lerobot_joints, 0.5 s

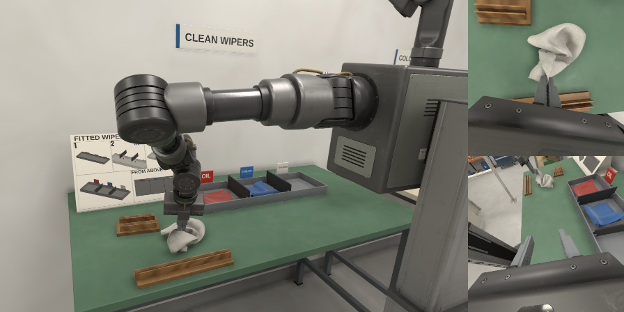R joints 86 60 -106 117 -27 23 58, 436 -176 244, -4 83 -55, 100 5 -1, 50. L joints 72 89 -110 122 -34 -26 93, 361 491 96, 37 -5 -93, -26 -96 -5, 2. Torso joints 845. Base. Camera -481 738 583, 86 -42 -28, -42 -91 6
{"right_j1.pos": 85.5, "right_j2.pos": 60.2, "right_j3.pos": -106.0, "right_j4.pos": 117.0, "right_j5.pos": -27.2, "right_j6.pos": 23.1, "right_j7.pos": 58.4, "right_grip.pos": 46, "left_j1.pos": 72.2, "left_j2.pos": 88.5, "left_j3.pos": -110.3, "left_j4.pos": 122.1, "left_j5.pos": -33.9, "left_j6.pos": -25.6, "left_j7.pos": 93.3, "left_grip.pos": 2, "t1.pos": 844.8, "forward.pos": 0.0, "left.pos": 0.0, "turn_left.pos": 0.0}

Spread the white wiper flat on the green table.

{"right_j1.pos": 64.8, "right_j2.pos": 56.9, "right_j3.pos": -98.3, "right_j4.pos": 108.3, "right_j5.pos": 1.9, "right_j6.pos": 40.0, "right_j7.pos": 59.0, "right_grip.pos": 46, "left_j1.pos": 93.3, "left_j2.pos": 78.1, "left_j3.pos": -97.2, "left_j4.pos": 129.3, "left_j5.pos": -81.3, "left_j6.pos": -7.1, "left_j7.pos": 110.5, "left_grip.pos": 0, "t1.pos": 845.3, "forward.pos": -0.1, "left.pos": 0.0, "turn_left.pos": 0.0}
